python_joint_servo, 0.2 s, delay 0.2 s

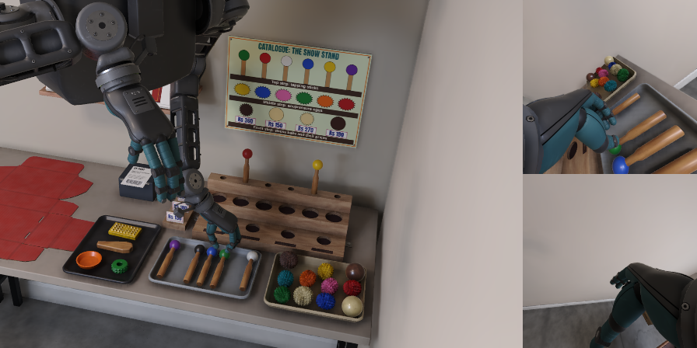R joints 94 68 -76 139 -110 89 -110, 422 -200 668, 0 0 -100, 100 0 0, 96, tips 15 -12 123, 21 106 124, 4 106 125, -13 107 122. L joints -50 14 -23 94 115 48 -74, 75 248 79, -6 8 -100, -81 -59 0, 18, tips 15 -30 124, 24 -63 125, 6 -64 125, -10 -40 66. Torso joints 660. Base. Camera 1091 -641 1170, -60 60 -53, 68 73 7
right.servo_j([1.640, 1.180, -1.320, 2.433, -1.926, 1.546, -1.912])
right.gripper.move(0.096)
right.move_thumb(0.015, -0.012, 0.123)
right.move_index(0.021, 0.106, 0.124)
right.move_middle(0.004, 0.106, 0.125)
right.move_ring(-0.013, 0.107, 0.122)
left.servo_j([-0.879, 0.240, -0.394, 1.647, 2.001, 0.846, -1.296])
left.gripper.move(0.018)
left.move_thumb(0.015, -0.030, 0.124)
left.move_index(0.024, -0.063, 0.125)
left.move_middle(0.006, -0.064, 0.125)
left.move_ring(-0.010, -0.040, 0.066)
torso.move(0.660)
base.move(0.000, 0.000, 0.000)

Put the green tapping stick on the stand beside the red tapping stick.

left.servo_j([-0.802, 0.219, -0.402, 1.498, 1.948, 0.803, -1.201])
left.gripper.move(0.019)
left.move_index(0.023, -0.063, 0.125)
left.move_middle(0.006, -0.064, 0.126)
left.move_ring(-0.010, -0.040, 0.067)
